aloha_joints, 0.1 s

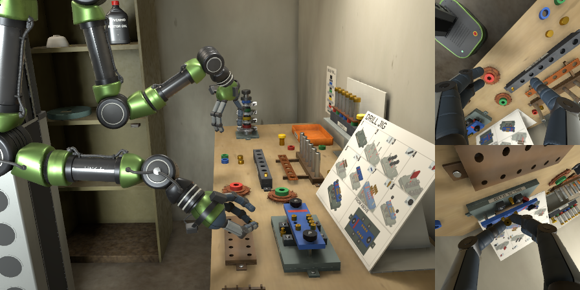R joints 4 -24 109 -24 -38 -60, 494 -217 100, 79 37 -48, -18 90 39, 15, tips 0 -11 145, 12 13 147, -12 31 147. L joints 5 -1 121 -21 -86 -150, 482 297 201, 0 0 -100, 77 64 0, 78, tips 0 48 146, 12 -47 147, -12 -47 147. Torso joints 766. Base. Camera 410 -1038 531, 2 96 -29, 100 -3 -4
[0.090, -0.014, 2.118, -0.373, -1.500, -2.627, 0.62, 0.000, 0.048, 0.146, 0.012, -0.047, 0.147, -0.012, -0.047, 0.147, 0.069, -0.411, 1.907, -0.413, -0.663, -1.052, 0.12, 0.000, -0.011, 0.145, 0.012, 0.013, 0.147, -0.012, 0.031, 0.147, 0.766, 0.000, 0.000, 0.000]

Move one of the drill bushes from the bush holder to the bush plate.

[0.090, -0.013, 2.117, -0.373, -1.500, -2.627, 0.62, 0.000, 0.048, 0.146, 0.012, -0.047, 0.147, -0.012, -0.047, 0.147, 0.131, -0.233, 1.915, -0.098, -0.960, -1.676, 0.00, 0.000, -0.008, 0.144, 0.012, 0.007, 0.145, -0.012, 0.031, 0.147, 0.766, 0.000, 0.000, 0.000]
